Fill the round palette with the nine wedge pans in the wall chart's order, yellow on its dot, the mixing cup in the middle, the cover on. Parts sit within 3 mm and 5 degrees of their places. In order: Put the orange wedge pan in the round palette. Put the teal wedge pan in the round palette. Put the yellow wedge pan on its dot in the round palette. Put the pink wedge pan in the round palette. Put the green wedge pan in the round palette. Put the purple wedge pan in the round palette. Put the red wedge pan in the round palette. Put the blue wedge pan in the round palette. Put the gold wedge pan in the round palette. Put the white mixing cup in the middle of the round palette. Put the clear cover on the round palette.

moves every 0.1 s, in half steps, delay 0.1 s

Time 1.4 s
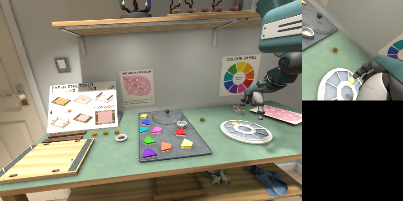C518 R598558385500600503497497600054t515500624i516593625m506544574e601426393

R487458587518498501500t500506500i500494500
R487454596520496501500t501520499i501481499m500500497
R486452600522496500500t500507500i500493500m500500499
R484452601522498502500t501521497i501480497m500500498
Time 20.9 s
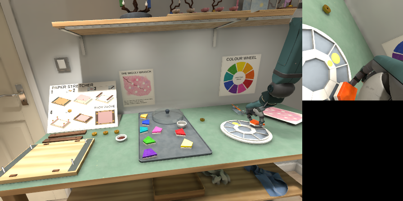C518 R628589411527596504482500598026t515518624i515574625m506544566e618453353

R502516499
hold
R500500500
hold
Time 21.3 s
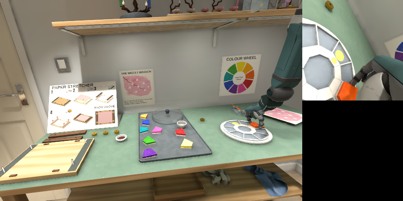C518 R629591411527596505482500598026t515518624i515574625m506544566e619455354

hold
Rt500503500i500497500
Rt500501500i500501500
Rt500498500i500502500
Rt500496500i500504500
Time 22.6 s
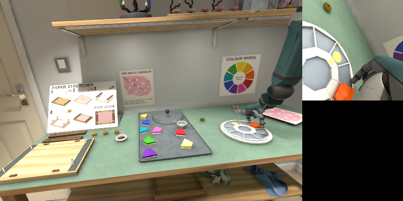C518 R627584411525597505483499599037t515511625i515582626m506544574e617450352

R415442504505498513500
R389468503511498517500
R379490503514498520500
R377498504518498523500
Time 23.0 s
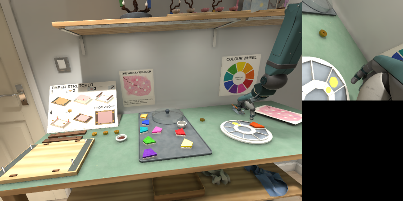C518 R605576412514598513482490598037t515511625i515582626m506544574e606444349

R376502502520496524500
R376502502523494525500
R374502503519494525500
R374502503512492525500
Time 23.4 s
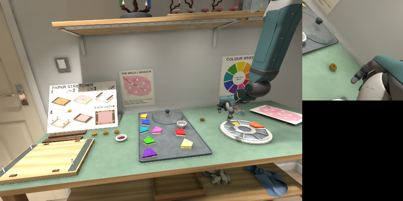C518 R582576414498597526483474595037t515511625i515582626m506544574e593448351

R371500506503492525500
R371502506492494523500
R372500508485496521500
R374500509478498520500
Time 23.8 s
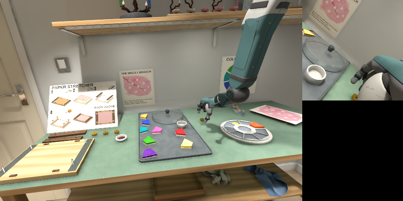C518 R550576416478595523483473595037t515511625i515582626m506544574e580452349

R376500508475502519500
R376498508473504519500
R374498509475506519500
R374500509479506517500
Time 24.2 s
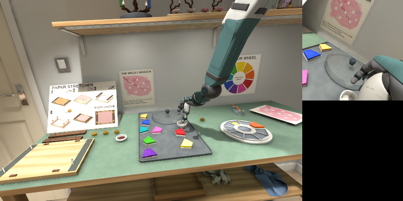C518 R523577418465594505489490599037t515511625i515582626m506544574e569456347

R374500509483506517500
R374500507488504518500
R379510505493502516500
R390528505495500515500
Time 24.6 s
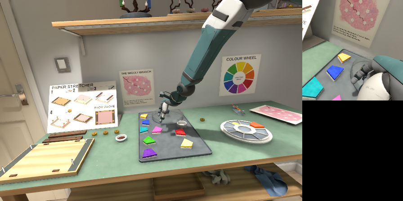C518 R498577419455589497492499600037t515511625i515582626m506544574e558467345

R418542505498500512500
R456546503501500508500
R486534501
R498516501
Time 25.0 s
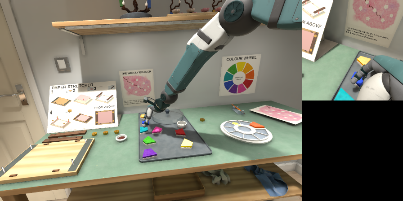C518 R483586420449586496493500600037t515511625i515582626m506544574e553480345

R500504500501502502500
R501500502
R503500501500500500500
R500508500
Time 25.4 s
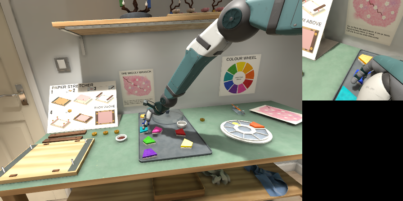C518 R483586420449586496493500600037t515511625i515582626m506544574e553480345

R498520501
R498528501
R500532500
R500524500
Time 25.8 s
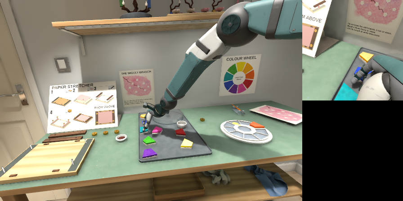C518 R482591420449586496493500600037t515511625i515582626m506544574e553486345

R502512499
hold
hold
hold
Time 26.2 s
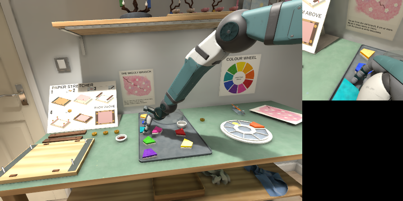C518 R482593420449586496493500600037t515511625i515582626m506544574e553487345

Rt500504500i500495500
R500500500
Rt500504500i500495500
Rt500504500i500495500
Rt500504500i500495500
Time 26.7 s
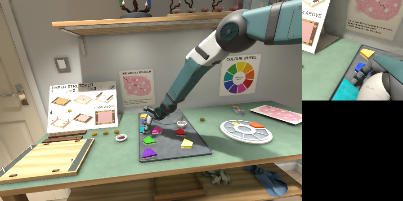C518 R482593420449586496493500600030t516515625i515577626m506544574e553487345

Rt500499500i500499500
Rt500503499i501496499m500500499
Rt500505499i501495499m500500497
R500500500501498497500t500506499i500494499
R501498502503488486500m500500497
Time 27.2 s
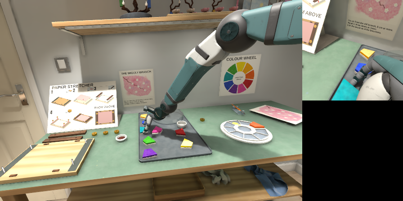C518 R482594420449586496493500600028t515516624i516575625m506544572e553487345

R503496501504474473500m500500497
R503496501509464462500m500500497
R503498501510456461500m500500497
R502498499513454462500
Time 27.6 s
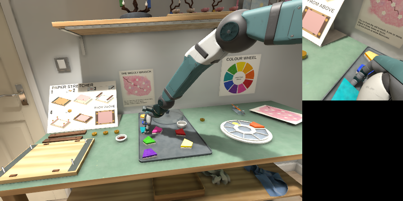C518 R484593420471595492471499596027t515517624i515574625m506544568e552488345

R504498499516454465500
R504498499516456470500
R503500497515464477500
R501500497510478487500
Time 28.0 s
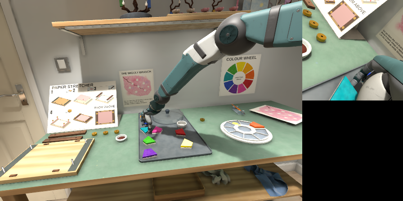C518 R485593420497600498441500581027t515517624i515574625m506544567e552489345

hold
hold
R500476500
R506452500
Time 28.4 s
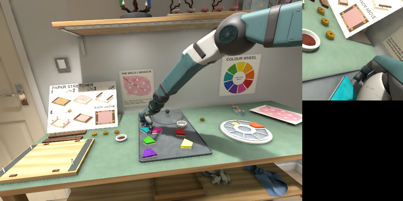C518 R486593420501600500436500577027t515517624i515574625m506544567e552487345

R535438497498506501500
R567438495498510501500
R594456493498514501500
R611480488498516501500
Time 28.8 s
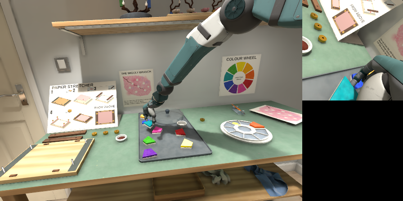C518 R495580419500600500440499580027t515517624i515574625m506544567e557468345

R618494487498518501500
R619498491498520501500
R619500491498520501500
R621502490498520501500
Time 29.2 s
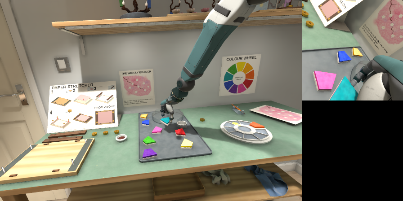C518 R521579416498600500452499588027t515517624i515574625m506544567e568456346

R619502491498522501500
R618500489496524501500
R618500489498524501500
R617500492498524501500
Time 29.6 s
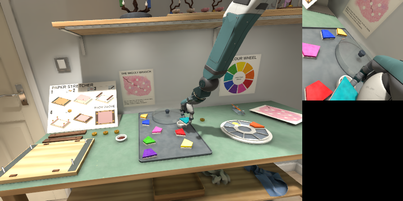C518 R549579413496600499469500595027t515517624i515574625m506544567e579449347

R617500492498524501500
R617500490499524503500
R618502489501526502500
R618504489500526500500
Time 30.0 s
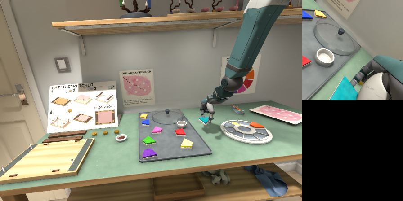C518 R574579410494600500488499599027t515517624i515574625m506544567e591446349

R612510490498524501500
R602520492498522501500
R573530494500516500500
R542534496500508500500
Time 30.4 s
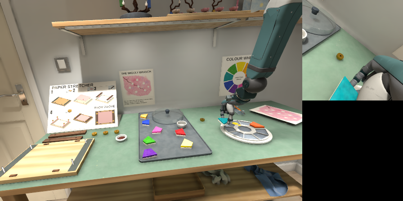C518 R592582408493600500503500600027t515517624i515574625m506544567e601447351

R519522499
hold
R504500499500500500500
R502500499
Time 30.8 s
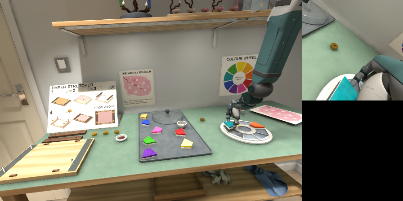C518 R596586408493600500505500600027t515517624i515574625m506544567e603449352

R500502500
R500512500
R502522499500502500500
R503524501
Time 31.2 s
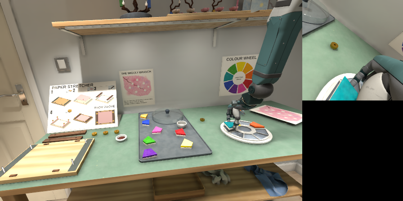C518 R596588408493600500506500600027t515517624i515574625m506544567e603452354

R501520502
R500510500
R499504498t499506500i501495500
R499500498500500500500
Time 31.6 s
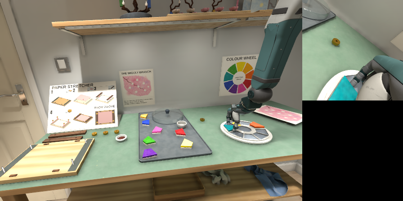C518 R596591408493600500506500600026t515517624i515573625m506544567e603454355

hold
R500500500t500504499i500496499
Rt500501500i500498500
Rt500499500i500501500
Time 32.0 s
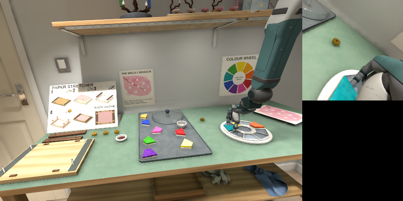C518 R596591408493600500506500600026t515518624i515574625m506544567e603454355

Rt500497500i500503500
Rt500495500i500505500
Rt500495500i500506500m500500503
Rt500498500m500500505
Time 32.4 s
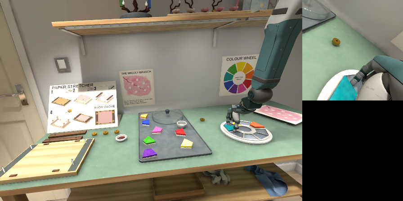C518 R596591408493600500506500600033t514513624i515579626m506544568e603454355

Rm500500506
R500496500
R497476499502498499500
R492454497503494497500m500500501
